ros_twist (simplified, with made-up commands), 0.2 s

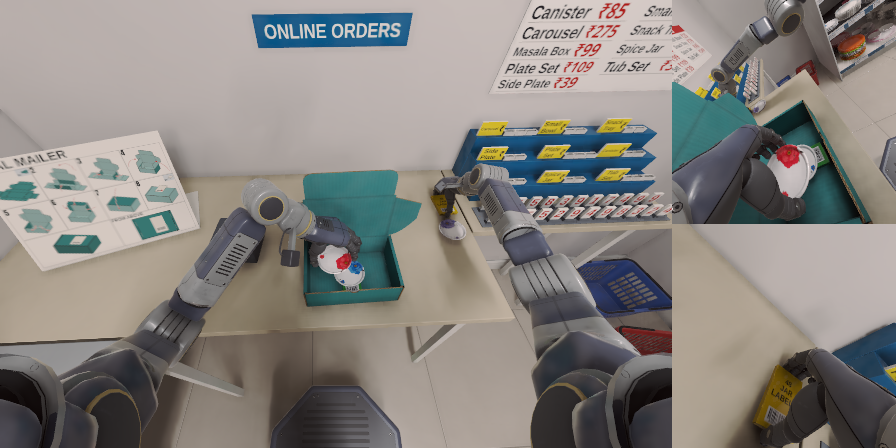R 710 -371 864, 2 -5 -100, 100 9 2, 85, tips 15 -4 124, 21 95 125, 4 96 125, -12 96 122, -28 92 108. L 422 4 967, 0 -2 -100, -22 98 -2, 78, tips 15 -3 124, 21 -95 126, 3 -96 125, -13 -91 121, -28 -92 108. Base. Head 0 50. Camera 111 -1 1471, 64 0 -77, 0 -100 0

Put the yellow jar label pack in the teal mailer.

right_twist: {linear: {x: 0.002, y: 0.001, z: 0.006}, angular: {x: 0.00, y: 0.00, z: 0.00}}
right_gripper: {position: 0.070}
right_thumb: {thumb_x: 0.000, thumb_y: 0.000, thumb_z: 0.000}
right_index: {index_x: 0.000, index_y: 0.000, index_z: 0.000}
right_middle: {middle_x: 0.000, middle_y: 0.000, middle_z: 0.000}
right_ring: {ring_x: 0.000, ring_y: 0.000, ring_z: 0.000}
right_little: {little_x: 0.000, little_y: 0.000, little_z: 0.000}
left_twist: {linear: {x: 0.028, y: -0.187, z: -0.094}, angular: {x: 0.00, y: 0.00, z: -0.02}}
left_gripper: {position: 0.063}
left_thumb: {thumb_x: 0.000, thumb_y: 0.000, thumb_z: 0.000}
left_index: {index_x: 0.000, index_y: 0.000, index_z: 0.000}
left_middle: {middle_x: 0.000, middle_y: 0.000, middle_z: 0.000}
left_ring: {ring_x: 0.000, ring_y: 0.000, ring_z: 0.000}
left_little: {little_x: 0.000, little_y: 0.000, little_z: 0.000}
cmd_vel: {linear: {x: 0.000, y: 0.000}, angular: {z: 0.00}}
head: {pan: 0.00, tilt: 0.00}
